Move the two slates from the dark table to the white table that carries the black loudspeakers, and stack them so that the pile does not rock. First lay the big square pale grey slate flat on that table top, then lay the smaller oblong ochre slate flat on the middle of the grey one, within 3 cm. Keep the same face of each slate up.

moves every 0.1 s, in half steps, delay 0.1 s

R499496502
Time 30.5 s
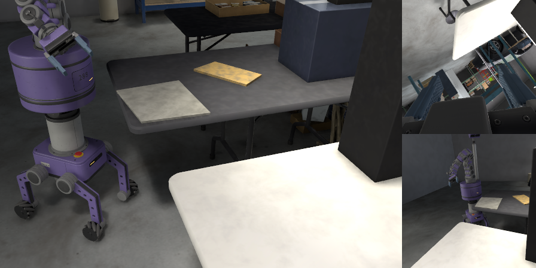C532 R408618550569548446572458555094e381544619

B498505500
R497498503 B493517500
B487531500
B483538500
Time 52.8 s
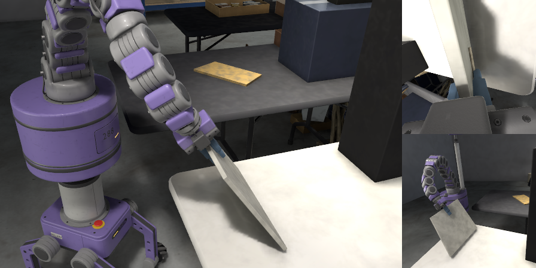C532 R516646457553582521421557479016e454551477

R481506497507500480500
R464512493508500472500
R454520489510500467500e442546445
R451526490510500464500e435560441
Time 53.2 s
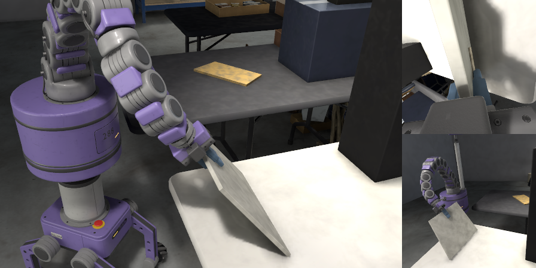C532 R513651455561576522427565481016e448556470

R454528489508502462500e414564437
R458534490508502462500
R460534492507500464500e410584439
R461536493509500465500
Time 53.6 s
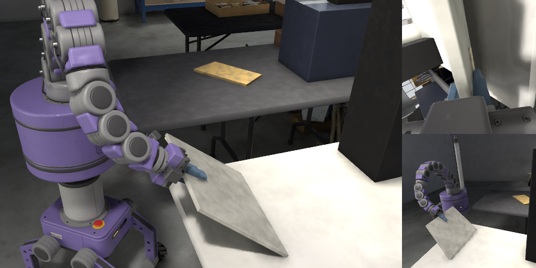C532 R504660452577558527443581486016e435571457

R464538496510500464500
R470540495510500464500
R471540497510500464500
R474542499510500464500e463614484
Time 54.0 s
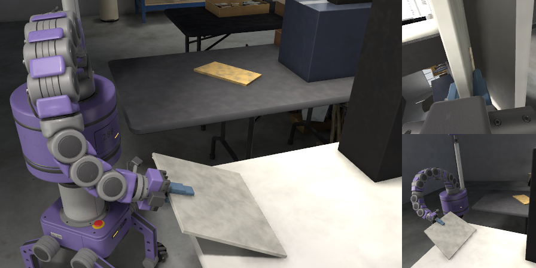C532 R497671450588538530463593491016e422593447

R477548499510502464500e477618493
R480554502510502461500e491628498
R483552501510500461500
R492536503509500468500
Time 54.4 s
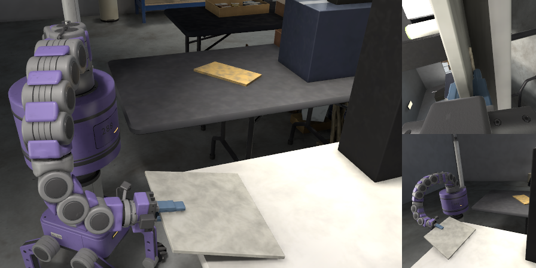C532 R492683449594516531484599496016e417617443

R495520506505502475500
R498508506504502483500
R500508503501500493520
hold
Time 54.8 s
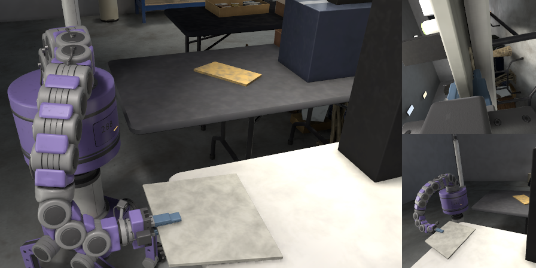C532 R491691449595502531498600500016e417634444

hold
hold
R500500503
hold
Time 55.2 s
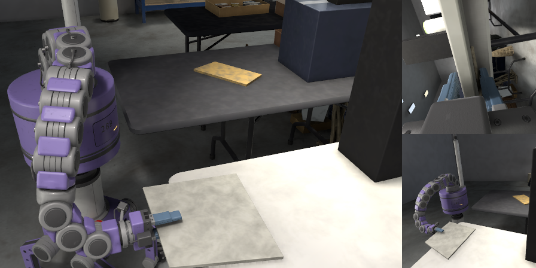C532 R491691449595500531500600500036e418636444

hold
hold
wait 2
R499494502
hold
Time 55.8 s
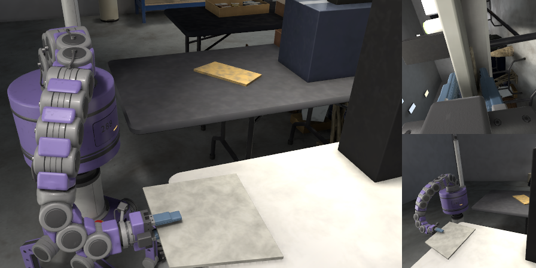C532 R491692449595500531500600500036e418637444

R499496502
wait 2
R481496497
R462496492e464504487
R438496483e439504482
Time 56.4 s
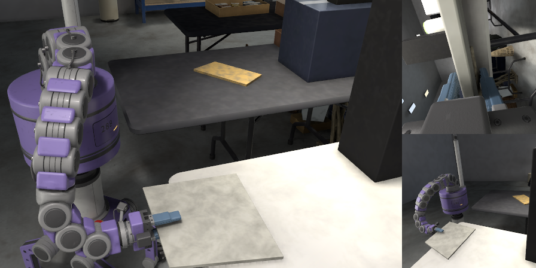C532 R490692448595500531500600500036e417637444

R420496479e426504482
R423496482e426504484
R438496486e439504488
R462482492e461492490
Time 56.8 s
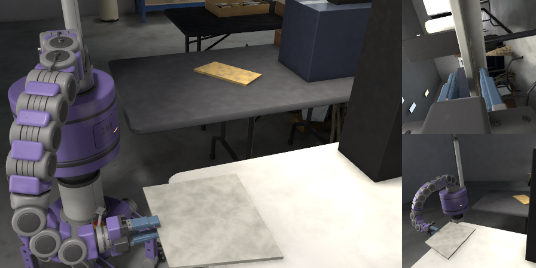C532 R475692444595500531500600500036e402637440

R487474500e482482493
R503470503e497476495
R513476506
R518486507
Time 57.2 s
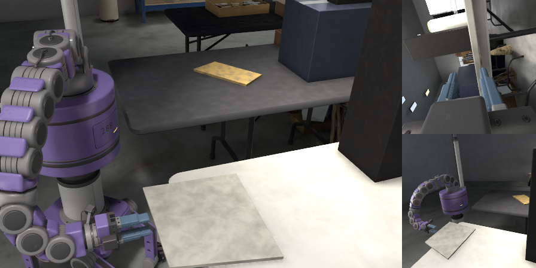C532 R471687443595500531500600500036e397633439

R522492508
R523498510
R525498511
R538496514
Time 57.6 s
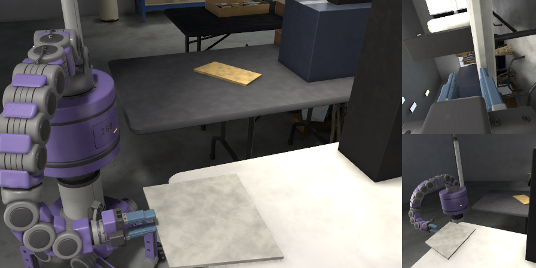C532 R475686444595500531500600500036e401631439

R551496520
R559496524
R560496525
R559498524
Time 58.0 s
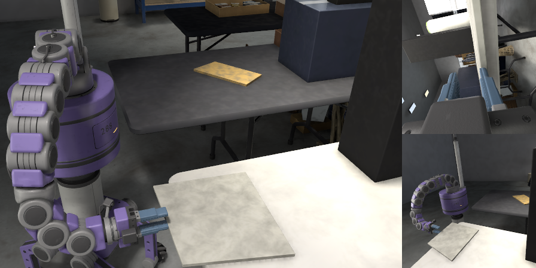C532 R484686447595500531500600500036e408630440

R556498521
R548496518
R538496514
R521498510
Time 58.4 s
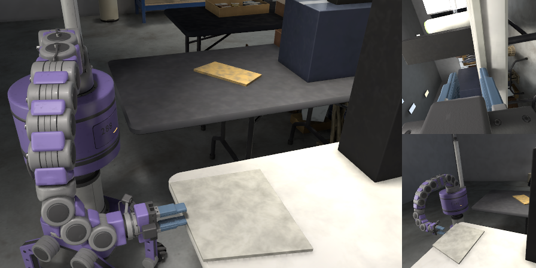C532 R496686451595500531500600500036e418630442

hold
hold
hold
R490492499
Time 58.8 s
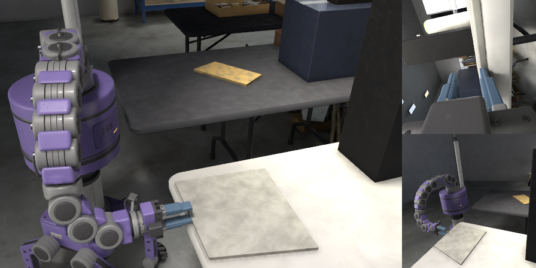C532 R498686452595500531500600500036e420630443

R480484496497498500500
R480464496490494502500
R487446500483490504500
R495434506478488505500
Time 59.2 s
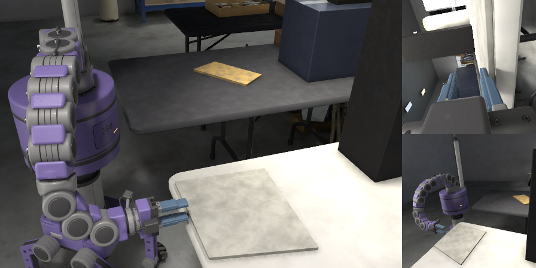C532 R495681451594503534499600495036e418626441

R500436516476488506540
R515448529476486506540
R529468543478486507540
R543486561478486507540
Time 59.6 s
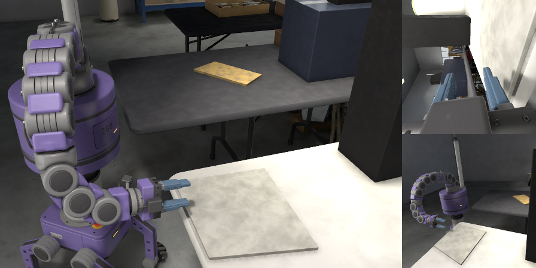C532 R497669455590514541495597477051e420608441

R554498575476486506539
R562502582474486506500
R565502587474486506500
R565504587474486509500
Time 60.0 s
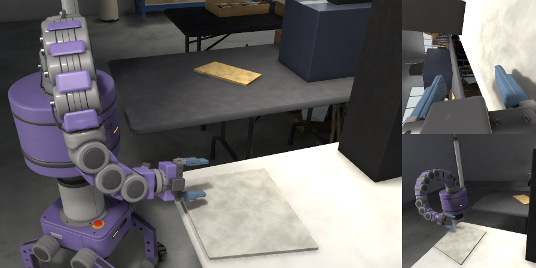C532 R509669471585526546494591460087e434598448

R566502586474484509500
R563502586474484509500
R563504586474486506500
R563504583474486506500
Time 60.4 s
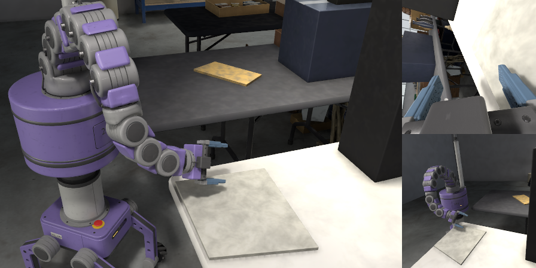C532 R524671490577541549494581441094e453590461

R563502583472486508500e601462592
R563502583474486509500
R562504585474486509500
R563504583474486506500
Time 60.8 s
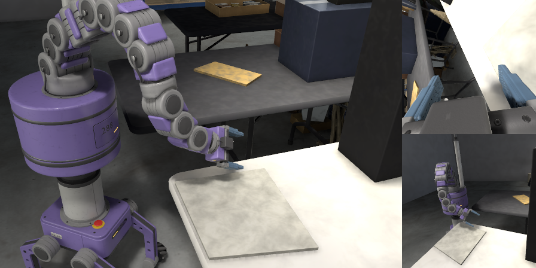C532 R538672508569555547497567426094e473582480

R562500585474486506500
R563500583472486508500
R563500583472486508500
R564502582472486508500
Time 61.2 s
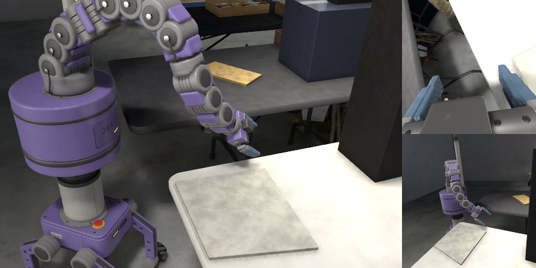C532 R552674526560568542503551414094e488576502

R564500582474486506500
R563502580474486506500
R561502576475488508500
R559500572475488508500
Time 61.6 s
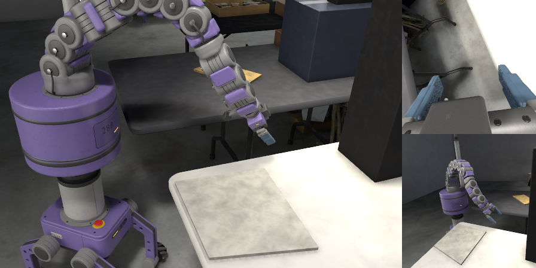C532 R566675544552579534511533406094e500574525

R555498568476488506500
R549500563479490503500
R546500558480490504500
R545498555480490504500
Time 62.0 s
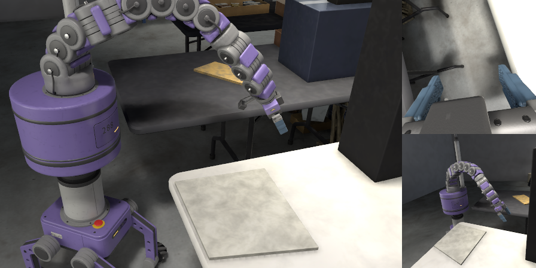C532 R578676559545586524519518403094e507577543

R548500554480490504500
R551502557479490506500
R545500546480492504500
R528500529487494502500
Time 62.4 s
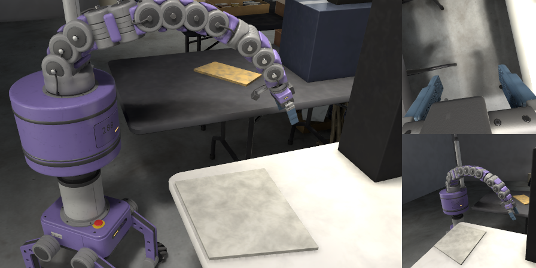C532 R589676573539591514526504404094e514584555

R514496512494496500500
hold
hold
hold
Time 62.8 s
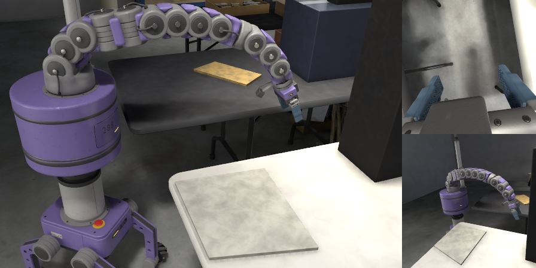C532 R592677575538592511529500404094e517588559

R497496500
R497496500
R496496499
hold
hold
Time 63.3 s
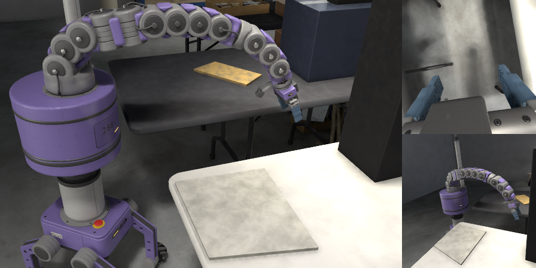C532 R592677575538592511529500404094e516588559

hold
B499501500
B496504500
B492510500
R497496503498500499500 B487516500
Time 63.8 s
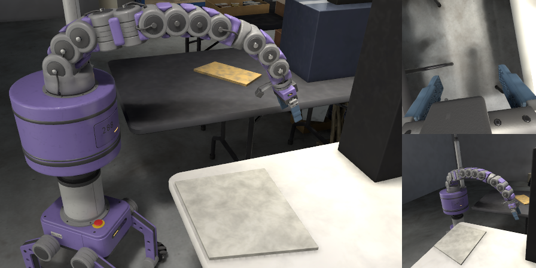C532 R591677576538592512529500404094e516588560

B482522500
B478527500
B474532500
B469537499
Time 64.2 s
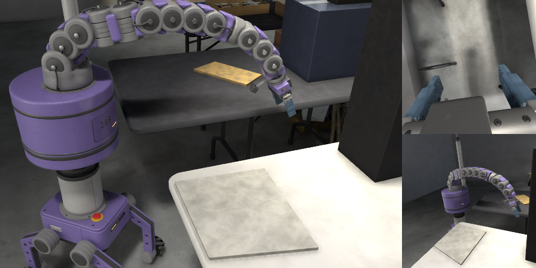C532 R588676587538592511529500404094e512588571

B466541499
B463544500
B460547500
B458550500
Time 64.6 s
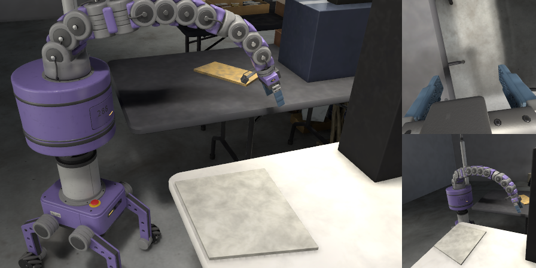C532 R581677608538592511529500404094e505588593

B457552500
B455554500
B454555500
B454555500
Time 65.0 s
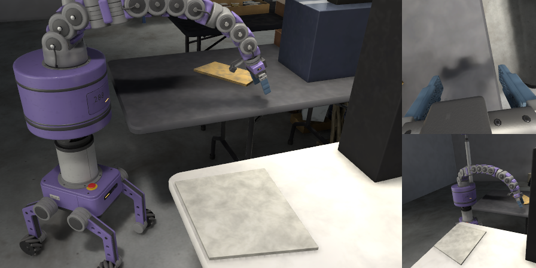C532 R572677636538592511528500404094e496588621

B455554499
B456553499
B457552500
B459550500
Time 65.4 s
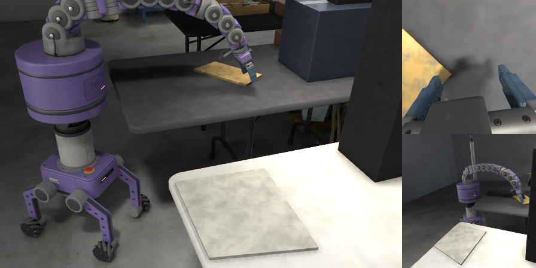C532 R562677666538592511528499404094e487588650

B461546500
B464543500
B468539500
B472534500
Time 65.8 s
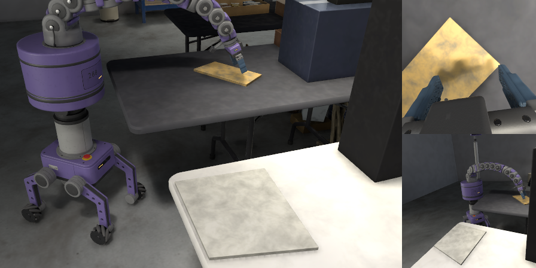C532 R554677692538592511528499404094e478588675

B475529500
B479525500
B484519500
B489513500
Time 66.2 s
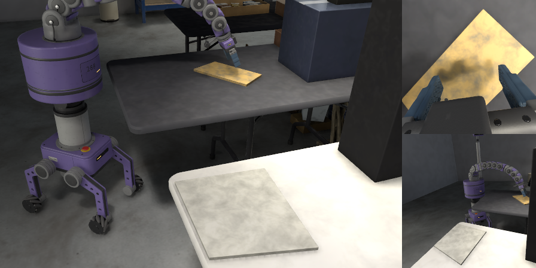C532 R548677708538592511528499404094e473587691

B494508500
hold
hold
hold
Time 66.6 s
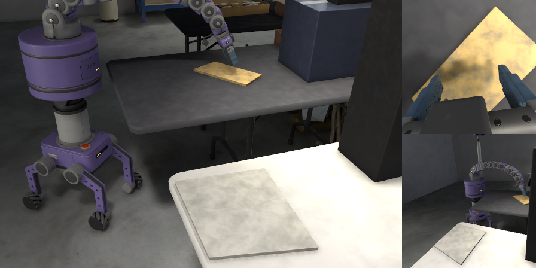C532 R547677713538592511528499404094e471587696

hold
hold
hold
hold
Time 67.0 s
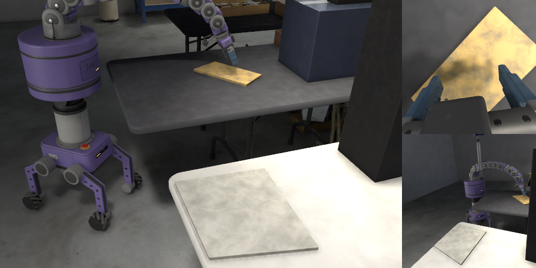C532 R547677712538592511528500404094e471587696

hold
R498514496500504500500
R501532493500508500500
R501542490500510500500
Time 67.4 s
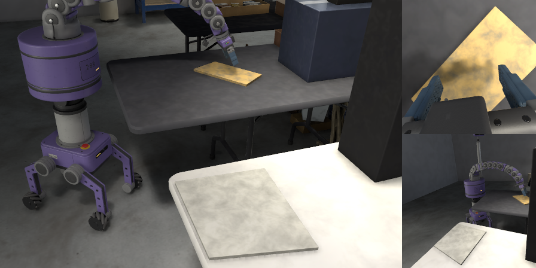C532 R547678712538592510527500404094e472589697

R501542490500510500500
R498534493
R497526497
R496520499
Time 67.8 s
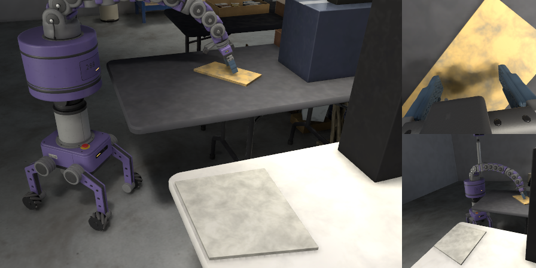C532 R548688711538592508521500402094e473597697

R496518499
R485516487500502500500
R468516473500506503500
R448516456499508504500
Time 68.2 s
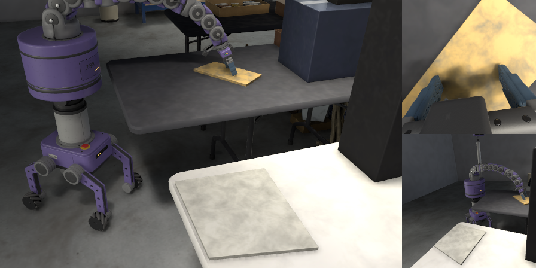C532 R547689710540591508521500402094e473597696

R431516446500510506500
R421516435500510506500
R418516432500512506500
R420516431502512507500
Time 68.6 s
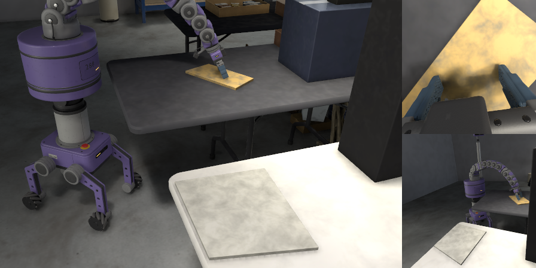C532 R534689699539592505514500401094e468588692

R420518434502512507500
R420518434502512507500
R417518434502512507500
R418518432502512507500
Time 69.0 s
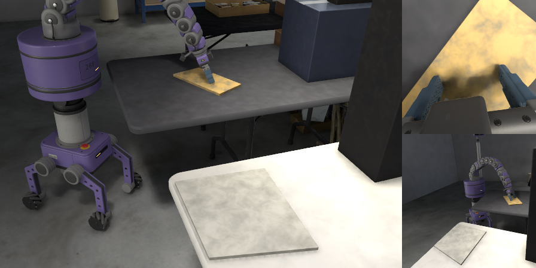C532 R518689685537593502505500400094e462580686

R421518435503512505500
R417518437503512505500
R420518437503512505500
R420518437503512505500
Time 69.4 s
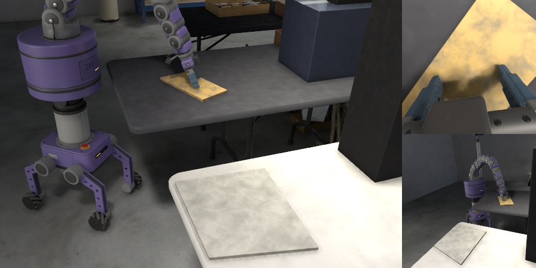C532 R502689671535593498496500400094e456575673

R421518435503512505500
R418518435503512505500
R423518434503512505500
R423518434503512505500
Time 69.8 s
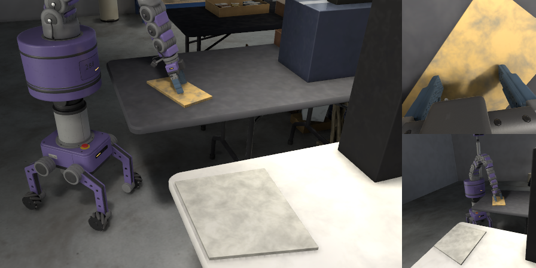C532 R485689657533594496487500401094e447572659

R423518434503512505500
R418518435503512505500
R420518437503512503500
R423518434503512503500
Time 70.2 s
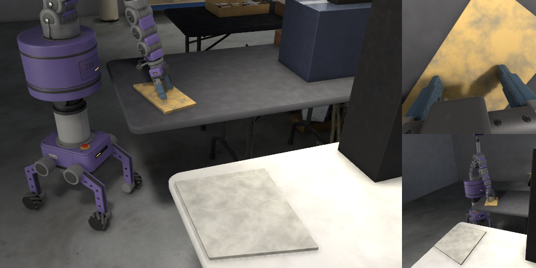C532 R468689643529595493478500402094e437571645

R423518434503512503500
R421518435502512504500
R421518435502512504500
R426518436502512504500
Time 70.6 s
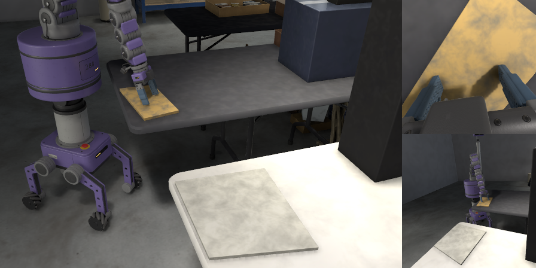C532 R452690629527596491470500405094e424570631

R430518440500512503500
R445518453502510501500
R464518469502506501500
R480518486
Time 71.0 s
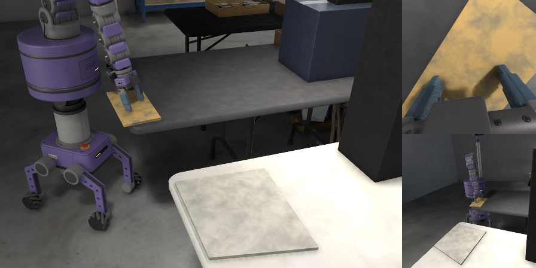C532 R438690616525596490463500407094e412570620

hold
hold
hold
R497502500500502500460
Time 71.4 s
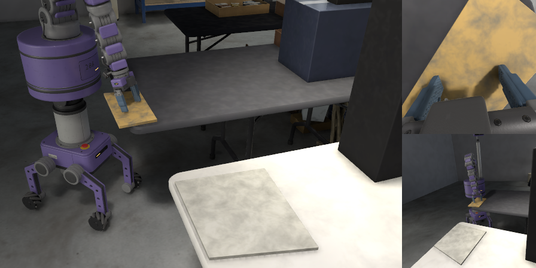C532 R436690615524597490462500408094e410570618

R497482500503502497460
R493460499511504491460
R484446500521506484460
R476454498527508478500
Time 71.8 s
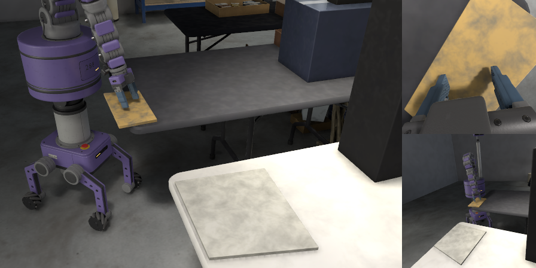C532 R435684615528596495459507409067e405567617

R470468495528510477500
R466482494531510476500
R464490496531508476500
R462490492528510477500
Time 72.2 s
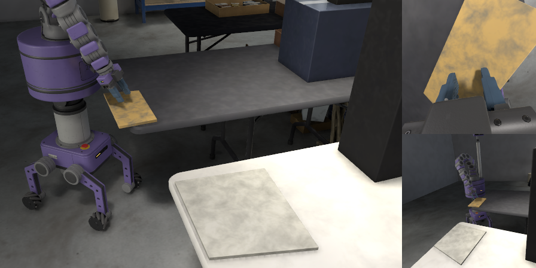C532 R429679614544589513457534416040e377568605

R462490492528510477500
R463492494531508476500
R464492496531508476500
R463492494530510478500
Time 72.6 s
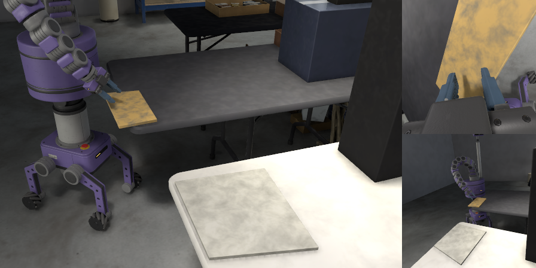C532 R421677612560575528459559430040e351579600

R463492494530510478500e447538488
R467496495530508478500e469536478
R475504492528508477500e480544477
R484510497528510477500e491558477
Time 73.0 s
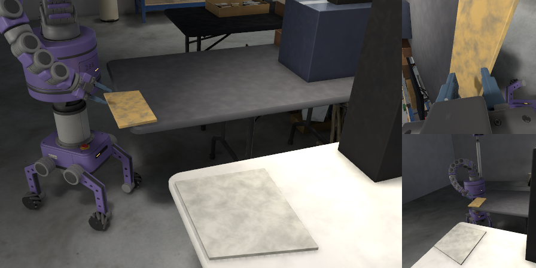C532 R413677610574556537466578448040e338589598

R489522498530510478500e505570475
R494526500530508478500e516576472
R494532498528508477500e522582469
R494532500528510477500e525590477
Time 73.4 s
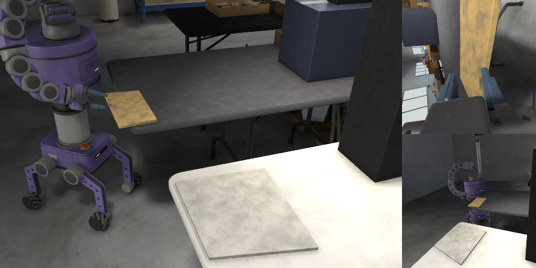C532 R411682609585534541478593469040e338603593

R496532499528510477500e527594487
R494530500530510478500
R494528500527508478500
R496520499519506484500e512572489
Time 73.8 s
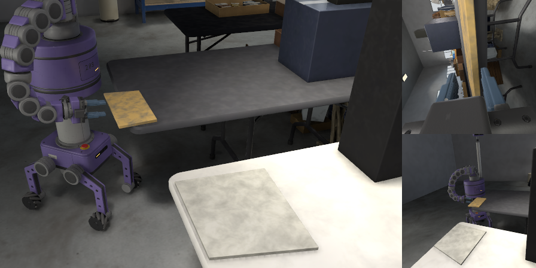C532 R410689608591510539493599491040e343623589

R499512502512504489500e499552489
R496504502508504494500
hold
R499498502
